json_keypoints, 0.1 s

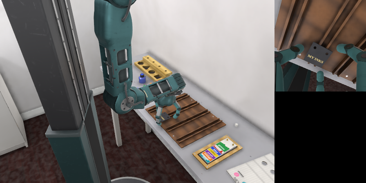R 228 203 21, -1 0 -100, 50 -87 0, 84, tips 0 -50 153, 44 25 153, -44 25 153. Base. Camera 151 -603 752, -5 81 -58, 100 2 -5
{"arm": {"points": [228.7, 202.9, 141.4, 202.1, 248.0, 21.5, 254.1, 157.7, 21.3], "thumb": [0.0, -50.3, 152.8], "index": [43.8, 25.3, 152.6], "middle": [-43.6, 25.2, 152.5]}, "base": [0.0, 0.0, 0.000]}

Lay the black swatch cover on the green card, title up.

{"arm": {"points": [228.5, 202.7, 138.6, 202.0, 247.9, 18.7, 254.1, 157.6, 18.5], "thumb": [0.0, -50.5, 152.8], "index": [44.0, 25.5, 152.6], "middle": [-43.8, 25.4, 152.5]}}
